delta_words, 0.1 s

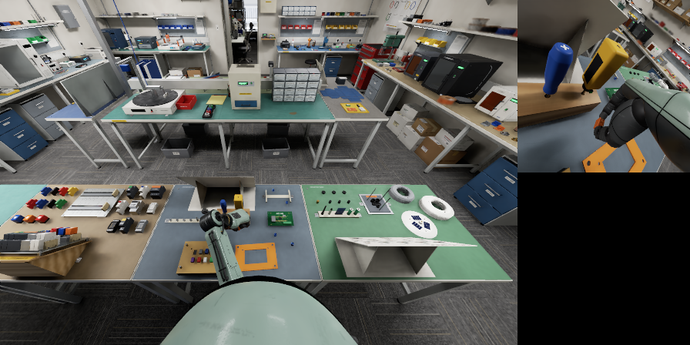R -100 828 435, 2 100 0, 74 -1 68, 8, tips 20 37 148, 21 73 150, 8 54 76, -14 51 67. Base. Head 0 45. Camera 933, 0 71 71, 100 0 0

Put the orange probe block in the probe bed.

R left 52 near 8 ccw 9 close 8t501509498i502491497m500500501r500500500 B500500500 E500500
